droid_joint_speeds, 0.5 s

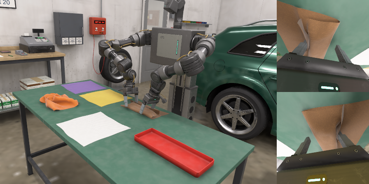R joints 79 20 -114 114 -50 -27 84, 415 -61 829, 12 29 -95, -99 0 -13, 88. L joints 80 24 -115 116 -48 -26 81, 415 87 829, 12 -29 -95, 99 -1 12, 88. Torso joints 782. Base. Camera 1383 981 1389, -67 -68 -31, -72 69 5

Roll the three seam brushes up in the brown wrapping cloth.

[0.07, 0.01, -0.03, 0.08, -0.03, 0.05, 0.10, 0.26, 0.06, 0.03, 0.00, 0.09, -0.07, 0.04, 0.09, 0.26, 0.003, 0.000, 0.000, 0.000]
